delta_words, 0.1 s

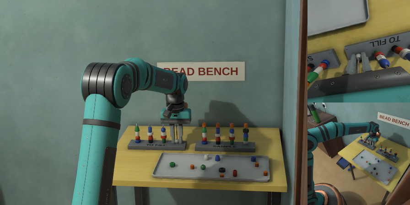R 51 727 1794, 0 100 0, -98 0 19, 17. Camera 757, -2 30 95, 100 5 0

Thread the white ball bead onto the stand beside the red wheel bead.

R left 1 down 1 open 11
